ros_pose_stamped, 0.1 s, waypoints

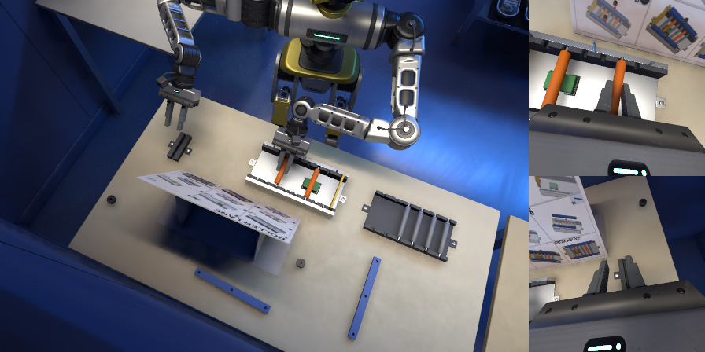R 403 -403 1002, 70 -13 -70, -18 -98 0, 30. L 432 -51 900, 65 -13 -75, -20 -98 0, 16. Base. Camera 927 -18 1979, -39 -7 -92, -21 98 1
right_pose: {position: {x: 0.4031, y: -0.4029, z: 1.0016}, orientation: {x: 0.920, y: -0.081, z: 0.383, w: 0.035}}
right_gripper: {position: 0.0301}
left_pose: {position: {x: 0.4322, y: -0.0512, z: 0.9000}, orientation: {x: 0.930, y: -0.094, z: 0.354, w: 0.034}}
left_gripper: {position: 0.0163}
base: {forward: 0.0000, left: 0.0000, turn_left: 0.000}

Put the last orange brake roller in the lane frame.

right_pose: {position: {x: 0.4032, y: -0.4028, z: 1.0015}, orientation: {x: 0.920, y: -0.081, z: 0.383, w: 0.035}}
left_pose: {position: {x: 0.4322, y: -0.0512, z: 0.8960}, orientation: {x: 0.928, y: -0.097, z: 0.357, w: 0.038}}
left_gripper: {position: 0.0003}
